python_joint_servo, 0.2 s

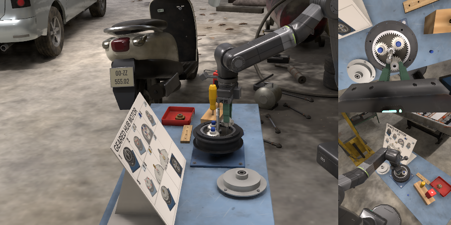R joints 2 31 77 0 72 34, 565 -82 151, 0 0 -100, -59 -81 0, 23. Torso joints 412. Base. Camera 1152 1338 806, -24 -89 -38, -96 27 -4
arm.servo_j([0.032, 0.546, 1.346, -0.001, 1.251, 0.601])
arm.gripper.move(0.023)
torso.move(0.412)
base.move(0.000, 0.000, 0.000)

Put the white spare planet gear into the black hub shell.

arm.servo_j([0.032, 0.550, 1.353, 0.000, 1.239, 0.601])
arm.gripper.move(0.000)
